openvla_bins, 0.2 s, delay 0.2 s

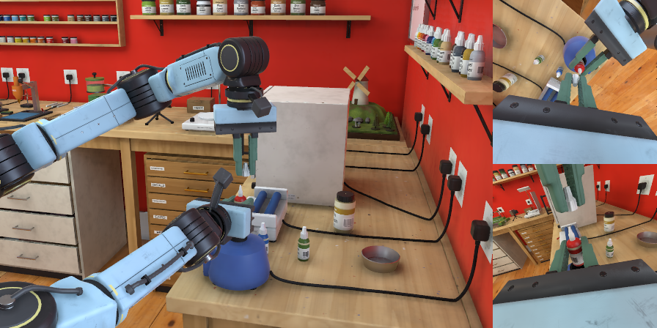R -11 76 929, 36 -18 91, 93 11 -35, 24. L -2 8 908, 1 95 30, -99 5 -12, 14. Camera 1376, 0 -95 -30

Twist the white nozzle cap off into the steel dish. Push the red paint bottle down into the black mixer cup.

127 129 129 117 127 133 0 167 134 144 116 99 95 0
